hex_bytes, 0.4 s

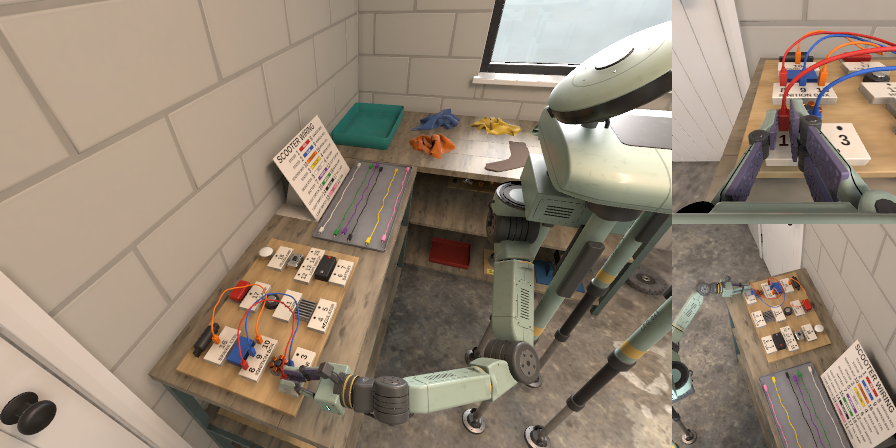R -145 749 337, -89 32 32, 34 1 94, 12. Base. Camera 812, -3 64 76, 100 5 0

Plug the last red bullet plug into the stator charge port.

86A7FD7CB800800800F1D800800800
